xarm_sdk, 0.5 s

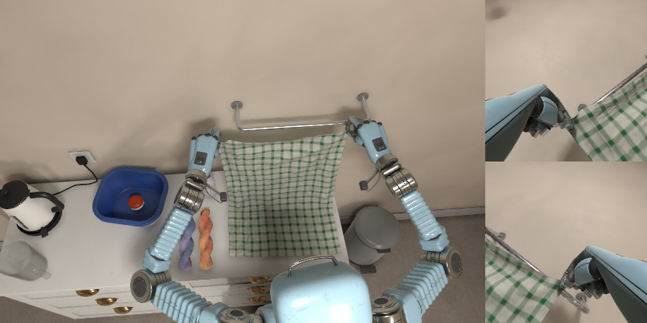R 620 -224 1278, 59 20 -78, 75 20 63, 0, tips 19 83 125, 19 94 128, 6 69 79, -10 65 58, -22 62 51. L 622 209 1269, 59 -21 -78, -76 21 -62, 0, tips 17 -79 126, 18 -94 128, 7 -71 80, -9 -65 57, -22 -62 51. Camera -44 156 2232, 52 -2 -86, -7 -100 -2
right.set_servo_cartesian([619.8, -223.7, 1278.4, 141.2, -1.8, 106.4])
right.set_gripper_position(0)
right.move_thumb(18.7, 83.1, 125.2)
right.move_index(18.8, 93.5, 128.3)
right.move_middle(6.4, 68.5, 79.1)
right.move_ring(-9.5, 64.6, 57.7)
right.move_little(-21.9, 62.2, 51.0)
left.set_servo_cartesian([621.7, 208.5, 1268.5, -141.6, -2.1, -107.0])
left.set_gripper_position(0)
left.move_thumb(17.4, -78.8, 126.5)
left.move_index(18.1, -94.2, 128.0)
left.move_middle(6.7, -71.4, 79.7)
left.move_ring(-9.5, -65.0, 57.5)
left.move_little(-21.5, -62.3, 50.7)

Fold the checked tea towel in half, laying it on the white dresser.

right.set_servo_cartesian([620.4, -223.0, 1201.5, 137.9, -1.0, 105.5])
right.set_gripper_position(5)
right.move_thumb(17.9, 101.6, 116.7)
right.move_index(22.3, 70.2, 118.5)
right.move_middle(7.4, 67.8, 75.0)
right.move_ring(-9.7, 64.6, 58.0)
right.move_little(-21.2, 62.2, 51.2)
left.set_servo_cartesian([622.6, 208.6, 1198.2, -137.8, -1.2, -105.9])
left.move_thumb(18.4, -97.7, 118.9)
left.move_index(22.5, -73.1, 119.2)
left.move_middle(7.4, -70.5, 75.8)
left.move_ring(-9.7, -65.3, 57.4)
left.move_little(-21.3, -62.2, 51.1)
